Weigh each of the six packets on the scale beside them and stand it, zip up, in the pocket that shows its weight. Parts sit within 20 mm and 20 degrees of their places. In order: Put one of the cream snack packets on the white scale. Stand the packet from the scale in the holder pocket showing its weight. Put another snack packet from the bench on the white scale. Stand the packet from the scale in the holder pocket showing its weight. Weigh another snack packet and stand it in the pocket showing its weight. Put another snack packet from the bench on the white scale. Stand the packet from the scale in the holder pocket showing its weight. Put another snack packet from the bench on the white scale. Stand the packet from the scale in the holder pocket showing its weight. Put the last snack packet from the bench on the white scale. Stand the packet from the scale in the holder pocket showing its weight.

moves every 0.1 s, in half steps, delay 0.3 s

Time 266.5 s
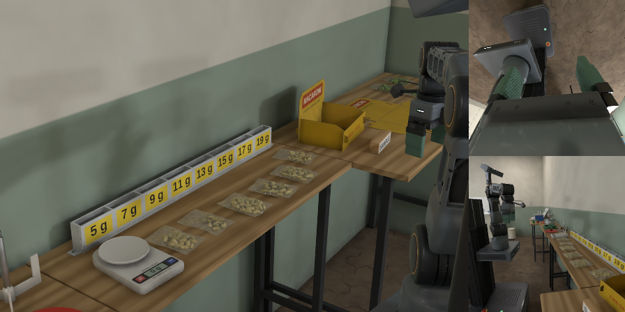C523 R605625560500600500572500570094e596573476

hold
B501500495
B503500483
B506500465
B509500448
R501500502 B512499436
B513499430
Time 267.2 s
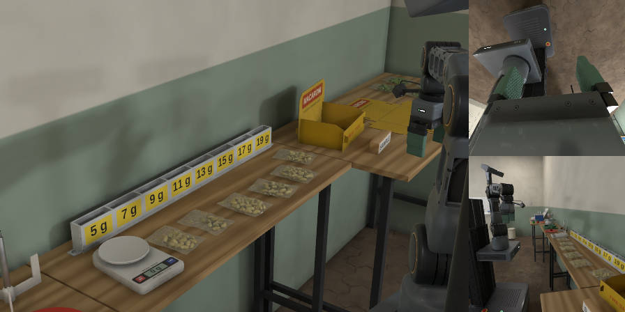C523 R608625561500600500575500567094e595573477

B513499430
B512499435
B511499442
B508500454
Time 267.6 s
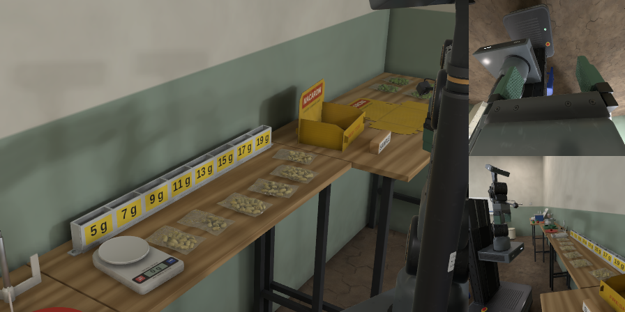C523 R620625564500600500586500551094e591573484

B505500471
B503500488
R497500499 B508500498
B519500502
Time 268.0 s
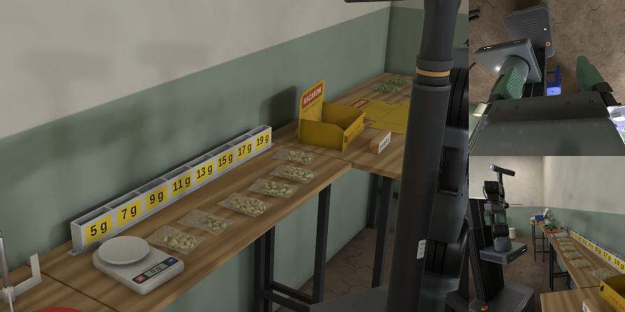C523 R629625564500600500592500538094e589573489

B533500502
B545500501
B554500500
B561500500
